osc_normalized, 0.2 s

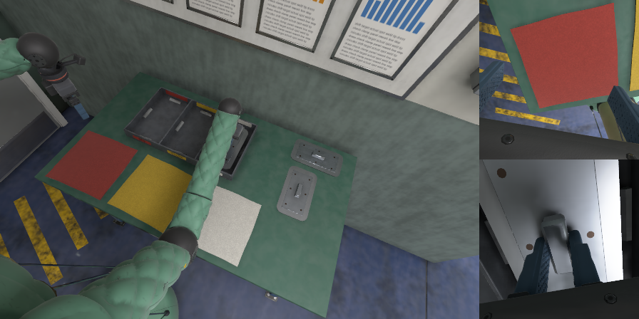R 838 -158 848, 0 0 -100, 2 -100 0, 22. L 599 310 1062, 0 0 -100, -41 -91 0, 110. Base. Camera 267 -377 1735, 50 13 -86, 40 -91 10

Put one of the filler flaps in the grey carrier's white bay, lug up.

[0.014, -0.012, -0.028, 0.000, 0.000, 0.000, 0.98, 0.000, 0.000, 0.000, 0.000, 0.000, 0.000, -1.00, 0.000, 0.000, 0.000]
